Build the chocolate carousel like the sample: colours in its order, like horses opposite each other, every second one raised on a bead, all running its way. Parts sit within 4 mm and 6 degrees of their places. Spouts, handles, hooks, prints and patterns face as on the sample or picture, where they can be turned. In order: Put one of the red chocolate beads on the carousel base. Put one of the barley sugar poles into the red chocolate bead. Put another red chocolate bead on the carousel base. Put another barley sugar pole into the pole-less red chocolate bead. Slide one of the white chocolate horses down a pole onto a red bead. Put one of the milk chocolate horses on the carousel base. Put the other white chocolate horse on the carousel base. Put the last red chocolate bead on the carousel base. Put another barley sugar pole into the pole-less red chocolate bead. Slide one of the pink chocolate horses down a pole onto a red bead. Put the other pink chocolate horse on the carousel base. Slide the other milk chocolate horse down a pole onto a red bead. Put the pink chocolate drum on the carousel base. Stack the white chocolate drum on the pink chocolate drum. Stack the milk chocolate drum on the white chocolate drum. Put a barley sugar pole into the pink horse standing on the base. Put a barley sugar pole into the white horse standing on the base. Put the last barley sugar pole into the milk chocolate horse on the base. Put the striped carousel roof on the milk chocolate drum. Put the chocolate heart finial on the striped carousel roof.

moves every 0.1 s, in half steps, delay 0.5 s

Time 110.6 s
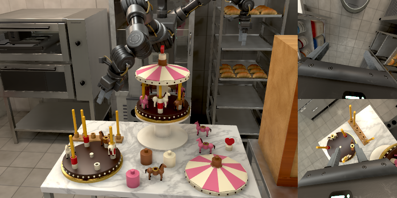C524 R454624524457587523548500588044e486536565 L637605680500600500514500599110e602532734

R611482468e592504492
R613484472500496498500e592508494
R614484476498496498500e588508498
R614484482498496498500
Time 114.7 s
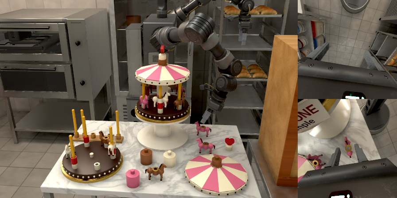C524 R563673566460591514531500595044e552559555 L637605680500600500514500599110e602532734

R498504502
hold
R500500500500498500478
hold
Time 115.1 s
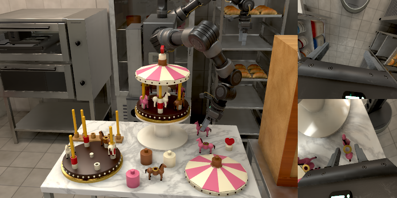C524 R564683566459590514531500595044e556567555 L637605680500600500514500599110e602532734

R500500500
hold
hold
hold
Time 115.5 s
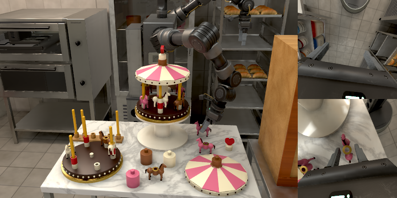C524 R563685566460591513531500595044e557568555 L637605680500600500514500599110e602532734

hold
hold
R500482500
R500462500
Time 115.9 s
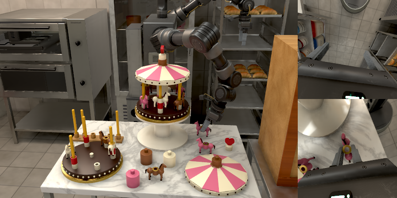C524 R563685566460590513531500595025e557568555 L637605680500600500514500599110e602532734

R500430500
R500402498
R506386490
R508386480500498500500
R515388468500496502500
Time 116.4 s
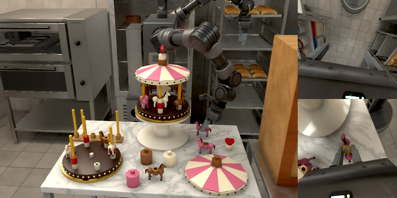C524 R563684566459590513531500595025e557568555 L637605680500600500514500599110e602532734

R519390456500494502500
R521396446498494502500
R521400436500494502500
R511410426500492502500
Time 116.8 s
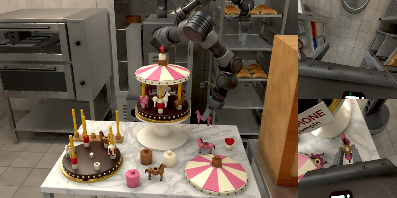C524 R564666565460591513531500595025e549556556 L637605680500600500514500599110e602532734

R498420414500488500500
R478438408498488500500
R460454399498488500500e516488516
R442474399500486502500
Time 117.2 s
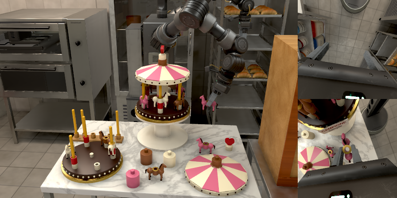C524 R568644556460591512527500596025e546542562 L637605680500600500514500599110e602532734

R432488403500486502500
R422496409498486500500
R415500414498486500500
R405502424498486500500
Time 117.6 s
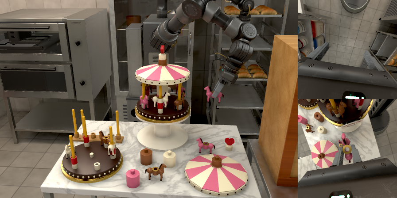C524 R568628540459591509521500598025e550535568 L637605681500600500514500599110e602532734

R399502434498486502500
R391502446498486502500
R387500458500488500500
R386500472500488500500
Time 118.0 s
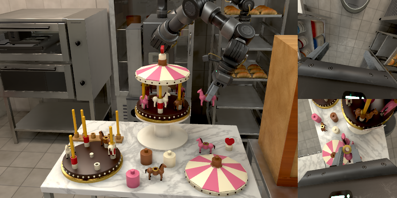C524 R556624520458591505512500599025e550537567 L637605680500600500514500599110e602532734

R382502482500486500500
R382502496498486502500
R382500508498486502500e416472513
R386498520500488502500e418468523
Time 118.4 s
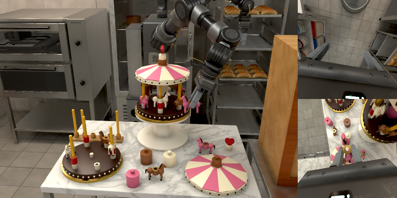C524 R536624505458591501502500600025e541539562 L637605680500600500514500599110e602532734

R385498530500488500500e415468529
R385500536500488500500
R387500540500486500500
R391500544500486500500
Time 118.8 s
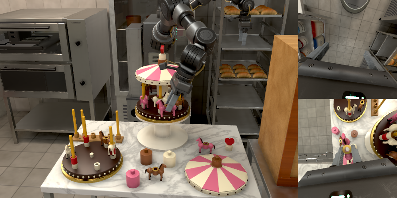C524 R512624500458591497493500600025e524536560 L637605680500600500514500599110e602532734

R393500548500488500500
R395498550500488502500
R395498552500488502500
R395500554500488502500
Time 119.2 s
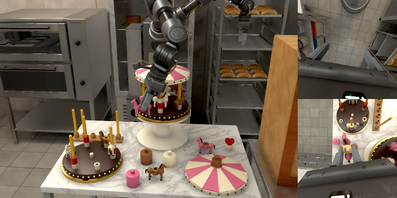C524 R489624505459591493484500599025e506530565 L637605680500600500514500599110e602532734

R395502554500488500500
R397506552500488500500e451490545
R397514550500488500500e484488528
R407534546500490500500e496498506
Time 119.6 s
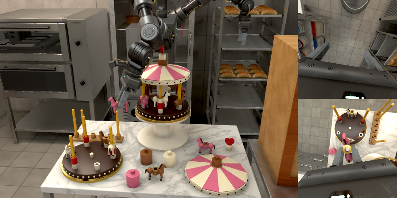C524 R466625513459591490475500597025e490525573 L637605680500600500514500599110e602532734

R423552541500492500500e496514484
R450564527500494502500e492528472
R470562515500496502500e488532472
R488548506
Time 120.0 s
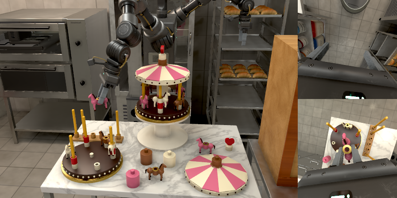C524 R445626524460591486467500594025e477523583 L637605680500600500514500599110e602532734

R496530502
R500514502
hold
hold
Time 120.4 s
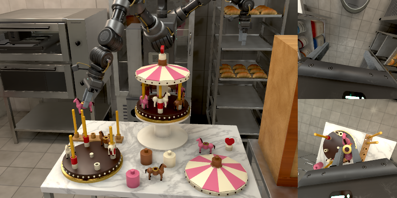C524 R428635531461591484461500592025e476525581 L637605681500600500514500599110e602532734

hold
hold
R500504500500496500500
R502508500500494500500
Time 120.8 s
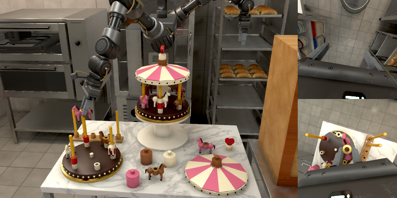C524 R427643532461591483460500592025e473530578 L637605680500600500514500599110e602532734

R502516502500494500500
R500524502
R500540500
R500558500
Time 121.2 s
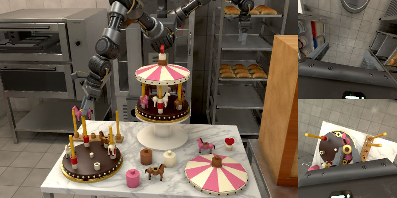C524 R427643532461591483460500592025e473530578 L637605680500600500514500599110e602532734

R500572500
R500578500
R500572500
R500562500
